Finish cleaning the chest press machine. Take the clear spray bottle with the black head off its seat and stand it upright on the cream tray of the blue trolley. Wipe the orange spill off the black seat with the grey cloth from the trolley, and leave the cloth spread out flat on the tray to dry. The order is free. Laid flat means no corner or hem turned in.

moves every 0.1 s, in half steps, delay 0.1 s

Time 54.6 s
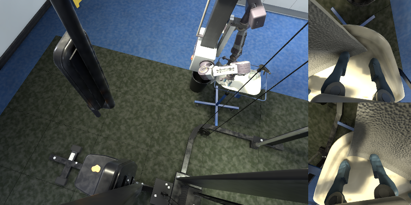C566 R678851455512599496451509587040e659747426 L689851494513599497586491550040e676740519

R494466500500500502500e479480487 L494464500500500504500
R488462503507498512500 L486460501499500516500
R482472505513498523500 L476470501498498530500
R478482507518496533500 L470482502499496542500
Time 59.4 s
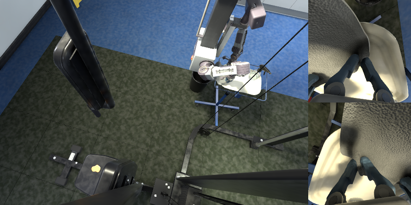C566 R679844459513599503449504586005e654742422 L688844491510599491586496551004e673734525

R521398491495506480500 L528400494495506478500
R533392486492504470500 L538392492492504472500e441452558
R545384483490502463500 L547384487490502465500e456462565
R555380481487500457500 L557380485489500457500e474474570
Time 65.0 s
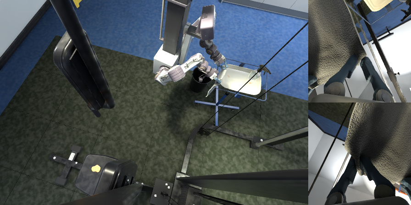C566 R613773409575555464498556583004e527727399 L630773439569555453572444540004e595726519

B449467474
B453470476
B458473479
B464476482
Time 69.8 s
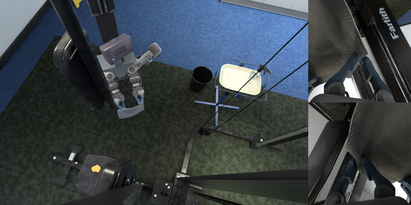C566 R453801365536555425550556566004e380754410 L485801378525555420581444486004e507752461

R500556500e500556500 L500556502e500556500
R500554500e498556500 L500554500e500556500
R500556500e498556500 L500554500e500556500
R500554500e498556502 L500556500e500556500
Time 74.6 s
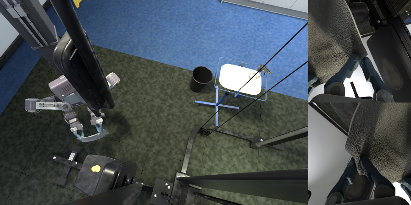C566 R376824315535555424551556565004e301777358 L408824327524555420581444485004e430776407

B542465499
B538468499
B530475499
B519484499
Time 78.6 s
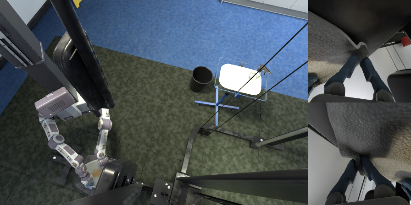C566 R393878237531570436548547574004e335826314 L426878249520570431585453476004e416822343

R438498464 L436500466
R447498491500500500500 L447498493500500500500
R473490524e455458485 L473490524502500500500e518468507
R497466548504500500500e464444494 L497464546e547430521
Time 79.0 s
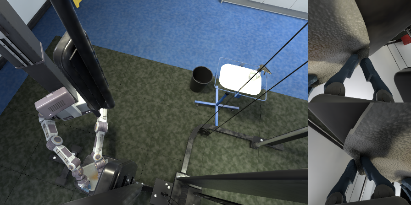C566 R385878232531569435548548574004e328822310 L417878245520569430585452476004e410824342

R505438556e468432504 L501436554
R499410554e469420514 L493408553
R487394553e465414520 L481394551502500502500
R480390559e457412525 L474390560
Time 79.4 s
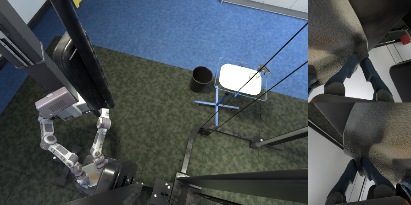C566 R385866242531570435548547574004e322810312 L417865254520569431584452476004e418810347

R476394572e450414529 L472396572
R469408590e440418532 L465410590
R460424607 L460424607
R451442621 L453440619
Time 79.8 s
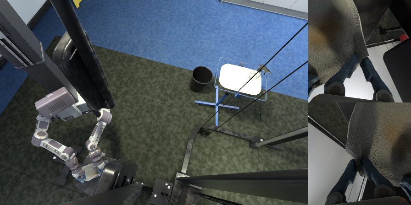C566 R380850255532570435548547574004e313796316 L411850267519570431585453476004e421796357

R448454627 L450454627
R446462631 L450462633
R448466631 L450466633
R448468629e447456549 L452468633e510454572
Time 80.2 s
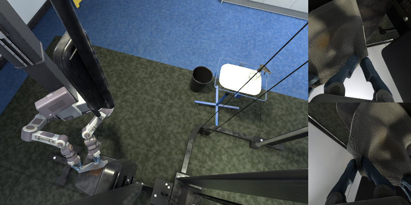C566 R372843276532569435548547574004e301786324 L403843288519570431585453476004e424785369

R447470625e451460549 L454470629
R454474607e461468544 L461474611
R463480584 L469480586
R477488551 L481488553
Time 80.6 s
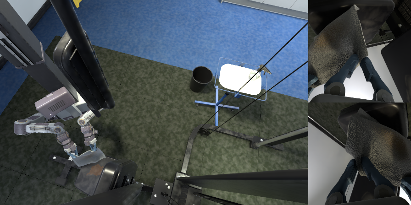C566 R365839293532569435548547574004e294780331 L397839305519570431585453476004e425779379

hold
hold
hold
hold
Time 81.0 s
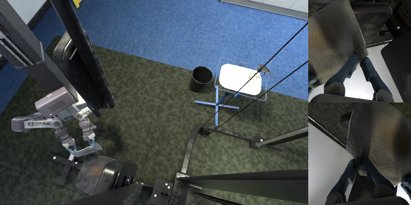C566 R363838298531570435548547574004e293779333 L395838310520570431585453476004e424778381

hold
hold
R500500502 L500500502
hold
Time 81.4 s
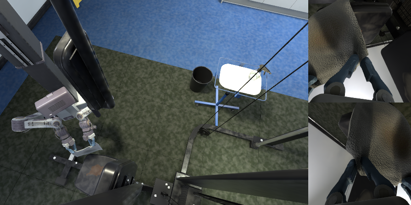C566 R363838298531570436548547574004e293779333 L395838310520570431585453476004e424778381

hold
hold
L498500500
hold
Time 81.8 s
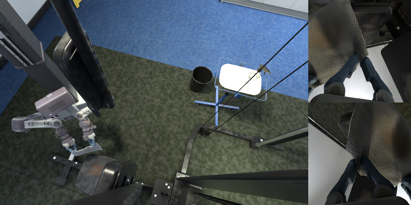C566 R363838298531570436548547574004e293779333 L395838310520570431585453476004e424778381

hold
hold
hold
hold
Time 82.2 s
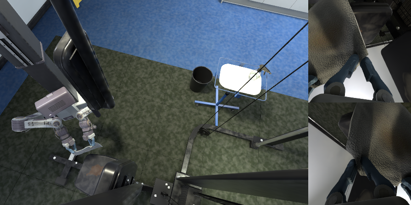C566 R363838298531570436548547574004e293779333 L395838310520570431585453476004e424778381

hold
hold
hold
hold
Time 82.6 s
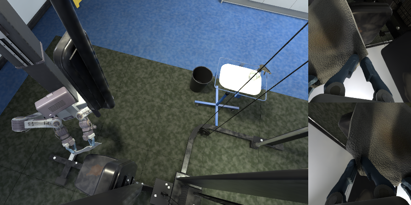C566 R363838298531570436548547574004e293779333 L395838310520570431585453476004e424778381

hold
hold
hold
hold
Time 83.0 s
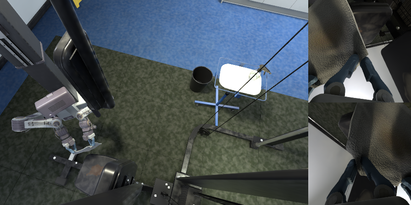C566 R363838298531570436548547574004e293779333 L395838310520570431585453476004e424778381

hold
hold
hold
hold
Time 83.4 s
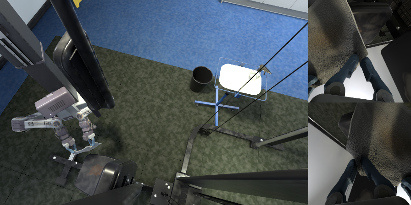C566 R363838298531570436548547574004e293779333 L395838310520570431585453476004e424778381

hold
hold
hold
hold
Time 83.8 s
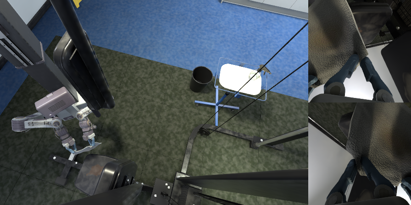C566 R363838298531570436548547574004e293779333 L395838310520570431585453476004e424778381

B498504500
B494513501
B489523503
B485532504
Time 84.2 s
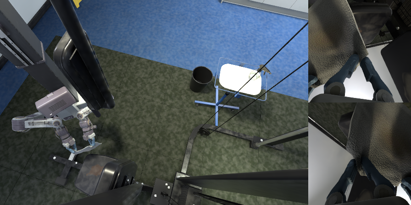C566 R366838301531570436547547574004e297779337 L398838313520570431585453476004e428778385

B481540505
B478547506
B476553507
B474557507
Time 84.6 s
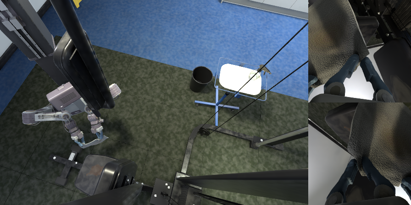C566 R381838315532570436546547575004e313779351 L413838328521570432585453477004e443778402

B472560507
B471561508
B471561508
B472560507
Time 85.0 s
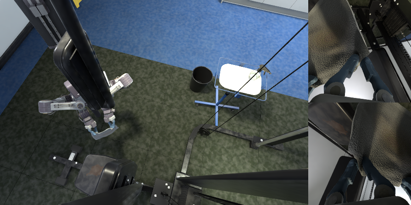C566 R406838340534570437544547576004e335779371 L437838353523570432586453480004e463778425

B474556507
B476551507
B479545506
B482538504
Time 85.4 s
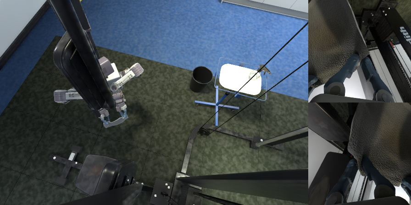C566 R423838357535570438543547577004e353779389 L454838371524570433586453481004e480778445

B486530503
B491520503
B495511502
B500505502
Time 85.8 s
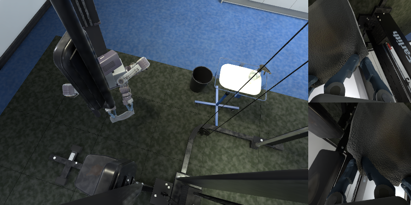C566 R433838367536570438542547577004e360779397 L464838382524570433586453482004e487778454

B504506507
B509513516
B513521526
B518529535
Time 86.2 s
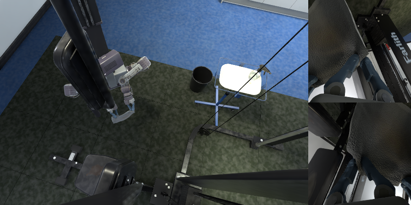C566 R438838367537570439540547579004e369779394 L469838382526570434587453485004e494778457

B522536542
B525542549
B527547555
B530552560
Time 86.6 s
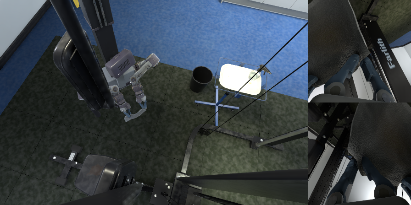C566 R476838371547570446527547584004e400779387 L503838390536570439588453498004e514778467

B532556565
B533558568
B534560571
B535562572
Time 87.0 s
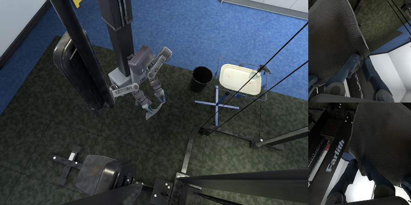C566 R516838382555570455512547587004e444779385 L540838407547570446587453514004e540778487

B535562572
B534560570
B533558568
B532556565
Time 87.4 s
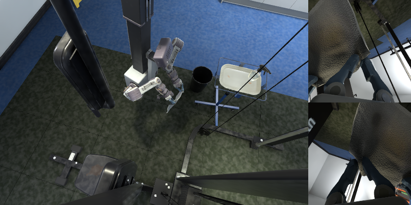C566 R562838406564570468493547588004e490779393 L580838435557570457582453532004e562778513

B530552561
B527547556
L498500500 B525542550
B522536542
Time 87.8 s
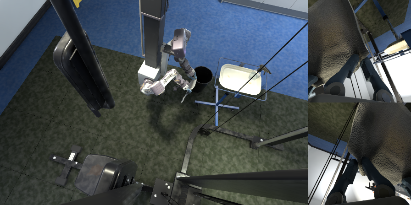C566 R598838436569570481476547585004e525779407 L610838468564570469574453547004e575778537

B518529534
B513522526
B509514518
B505507510
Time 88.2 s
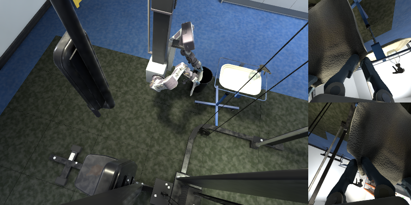C566 R610838450570570486470547583004e541779415 L620838483567570474570453553004e580778549

hold
hold
hold
hold
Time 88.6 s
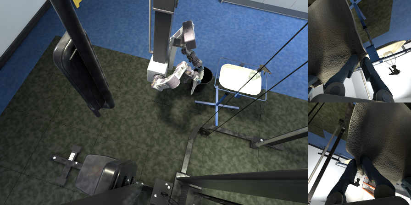C566 R611838451570570487469547582004e542779416 L620838484567570475570453554004e580778550

hold
hold
hold
hold
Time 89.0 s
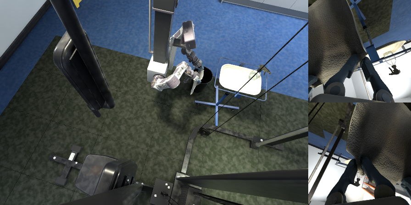C566 R611838451570570487469547583004e542779416 L621838484567570475570453554004e581778550

hold
R500498500 L500498500
R500490500e500490500 L500490500e500490500
R500476500e500476500 L500476500e500476500
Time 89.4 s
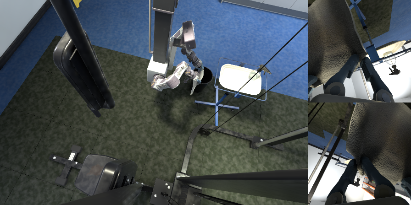C566 R611837451570570487469547582004e542779416 L621837484567570475570453554004e580778550

R500458500e500460500 L500458500e500460500
R500442500e496448500 L500442500e496448502
R500434500e494444500 L500434500e496442502
R500436500e496442500 L500438500e496442502
